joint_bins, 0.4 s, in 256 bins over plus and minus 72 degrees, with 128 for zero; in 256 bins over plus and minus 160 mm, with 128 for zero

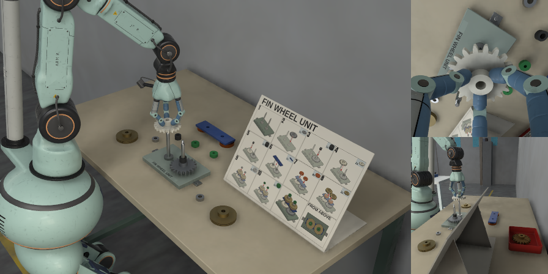R joints 18 -5 129 4 48 -20, 294 -93 1014, -1 1 -100, 100 0 -1, 24, tips 0 -19 146, 19 11 146, -16 10 145. Torso joints 254. Base. Camera -530 -1317 1883, 53 66 -54, 78 -62 1

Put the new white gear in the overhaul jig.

128 131 131 128 122 130 16 128 128 128 128 128 128 128 128 128 128 128 128 128
